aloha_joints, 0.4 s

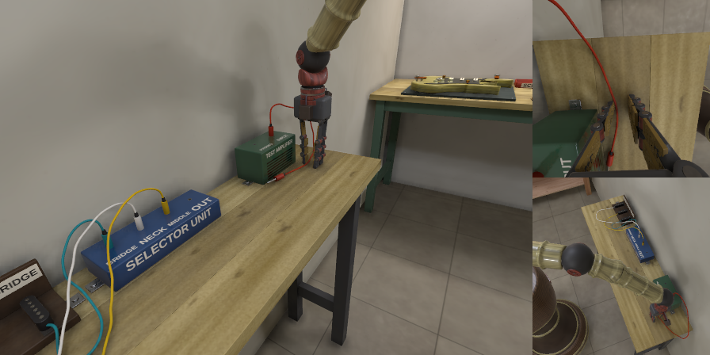R joints 45 56 24 53 0 46 -119, 558 -530 21, 0 0 -100, -96 28 0, 28. Torso joints 325. Base. Camera 413 246 360, 31 -84 -45, -94 -32 -6
[0.788, 0.980, 0.427, 0.924, 0.000, 0.805, -2.073, 0.21, 0.325, 0.000, 0.000, 0.000]

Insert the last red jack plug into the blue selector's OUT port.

[0.720, 0.899, 0.481, 1.016, -0.001, 0.744, -2.005, 0.21, 0.325, 0.000, 0.000, 0.000]
